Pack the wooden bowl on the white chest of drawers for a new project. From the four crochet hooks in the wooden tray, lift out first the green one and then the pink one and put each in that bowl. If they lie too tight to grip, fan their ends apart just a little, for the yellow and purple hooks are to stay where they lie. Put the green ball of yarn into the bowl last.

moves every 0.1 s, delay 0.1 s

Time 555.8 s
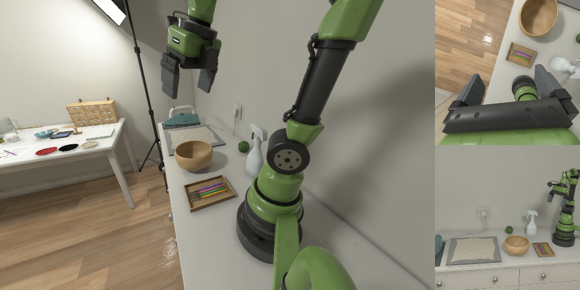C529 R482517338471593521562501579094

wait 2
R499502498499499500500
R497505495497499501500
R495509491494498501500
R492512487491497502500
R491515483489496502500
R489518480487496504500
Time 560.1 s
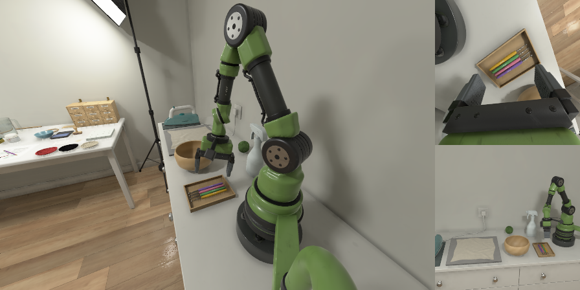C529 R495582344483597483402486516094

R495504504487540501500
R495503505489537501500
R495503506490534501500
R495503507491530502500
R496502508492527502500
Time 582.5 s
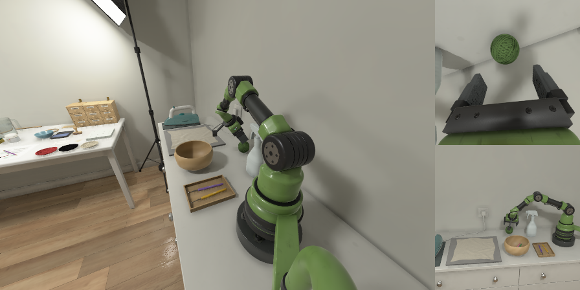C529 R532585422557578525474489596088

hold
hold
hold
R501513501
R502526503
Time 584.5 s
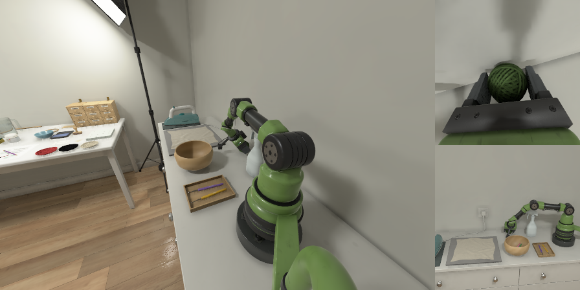C529 R538605425558577525473489596062

hold
hold
R491484496
R484467493
R482453492500500500497
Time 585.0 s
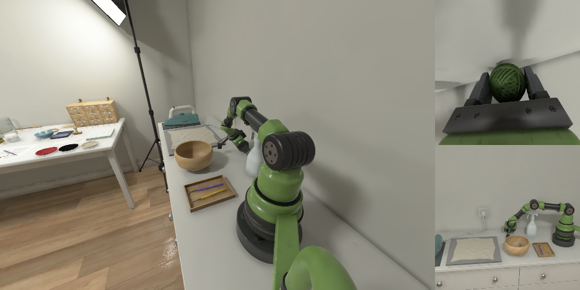C529 R536600424558577525473489596059

R483451494500500501500
R474460493499501511500
R459473490498502522500
R445485486497503531500
R436491484497503535500
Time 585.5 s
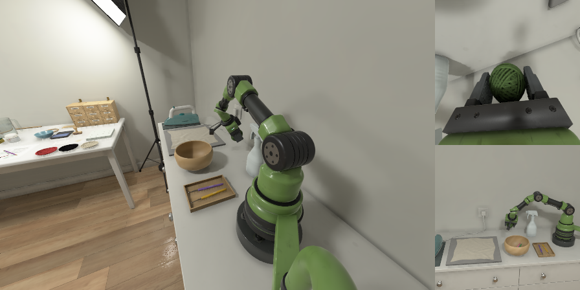C529 R522585420541588523478485596057

R432491482497503537497
R432489480498504538500
R433485478498506538500
R436482476498509537500
R440480473498512536500
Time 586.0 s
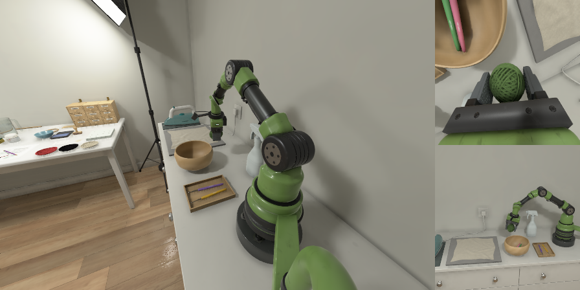C529 R492579411489598519495480598056

R447480469497516534500
R461483466495522530500
R475487464493526524500
R491495464492527516497
R502501466492525510496
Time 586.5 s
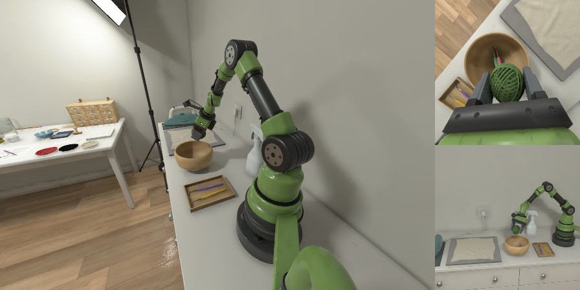C529 R476573397456587523534492594055

R507504475493518505508
R506503485495511502500
R503502493497505500508
hold
hold
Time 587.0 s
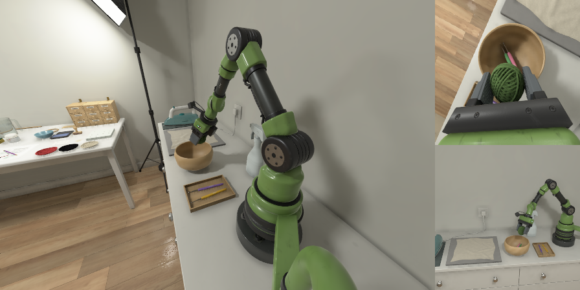C529 R478574390457587525550500587054

R500500499
hold
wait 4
R489505516
R480512530501500501500
R479524532
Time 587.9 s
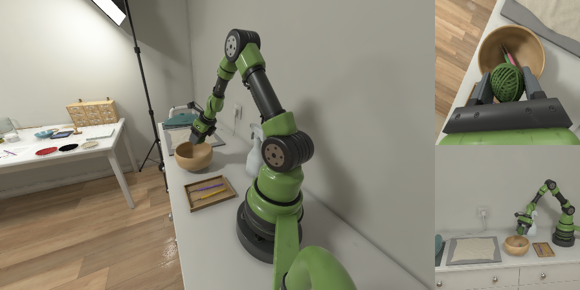C529 R475575394457587525550500587054

R485533523
R491539513
R494540507
R497535504
R498529503
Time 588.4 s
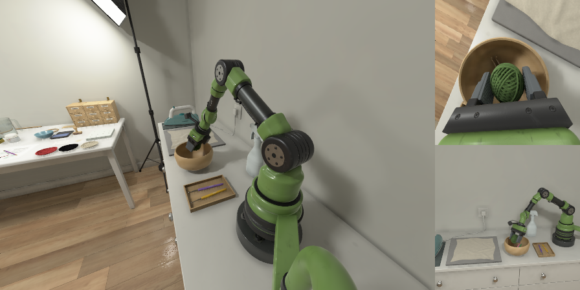C529 R470591400456586525550500587054

R499525503
R499523502
R500516502
hold
hold
